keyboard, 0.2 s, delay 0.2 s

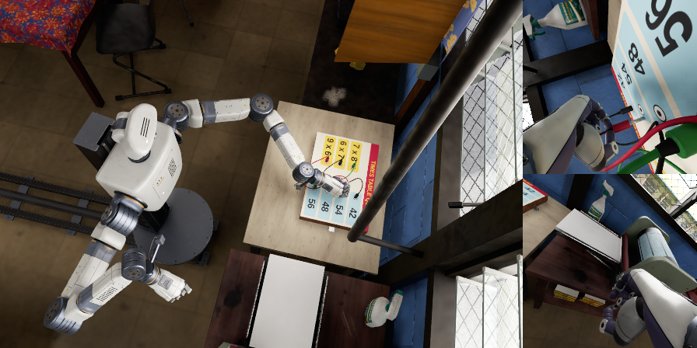R -241 1390 190, 0 100 0, 89 0 -46, 6, tips 17 32 107, 18 63 108, 6 43 74, -10 40 66, -21 39 60. L 410 1569 633, 81 41 41, -45 0 89, 0, tips 17 -37 106, 19 -54 108, 7 -44 65, -10 -43 57, -22 -42 52. Base. Camera 1682, 3 92 40, 100 -3 0

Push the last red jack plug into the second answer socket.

L> d2 r3 s4
